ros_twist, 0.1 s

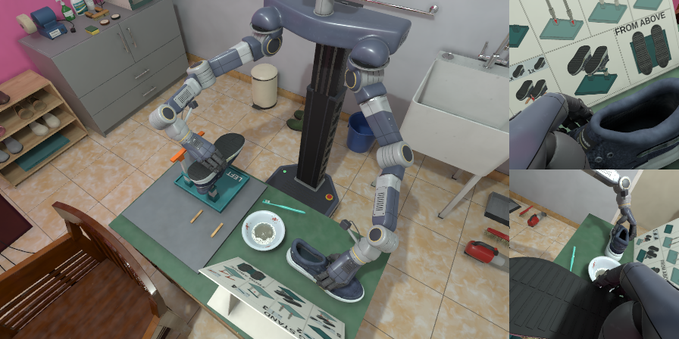R 561 -98 247, -26 -1 -97, -4 100 0, 85, tips 15 -3 124, 21 98 126, 4 96 125, -12 96 122, -27 98 106. L 601 419 62, 0 -42 -91, -100 0 0, 66, tips 17 -7 125, 21 -87 125, 4 -88 125, -13 -91 121, -28 -89 109. Base. Camera 954 459 1039, -45 -40 -80, -62 78 -5

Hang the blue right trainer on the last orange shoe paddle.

right_twist: {linear: {x: 0.005, y: 0.007, z: 0.011}, angular: {x: 0.00, y: 0.00, z: 0.00}}
right_gripper: {position: 0.072}
right_thumb: {thumb_x: 0.010, thumb_y: -0.200, thumb_z: -0.010}
right_index: {index_x: 0.000, index_y: 0.070, index_z: -0.020}
right_middle: {middle_x: 0.000, middle_y: 0.060, middle_z: 0.000}
right_ring: {ring_x: 0.000, ring_y: 0.020, ring_z: 0.010}
right_little: {little_x: 0.000, little_y: 0.000, little_z: 0.000}
left_twist: {linear: {x: 0.001, y: 0.001, z: 0.089}, angular: {x: 0.00, y: 0.00, z: 0.00}}
left_gripper: {position: 0.051}
left_thumb: {thumb_x: 0.000, thumb_y: 0.000, thumb_z: 0.000}
left_index: {index_x: 0.000, index_y: 0.000, index_z: 0.000}
left_middle: {middle_x: 0.000, middle_y: 0.000, middle_z: 0.000}
left_ring: {ring_x: 0.000, ring_y: 0.000, ring_z: 0.000}
left_little: {little_x: 0.000, little_y: 0.000, little_z: 0.000}
cmd_vel: {linear: {x: 0.000, y: 0.000}, angular: {z: 0.00}}
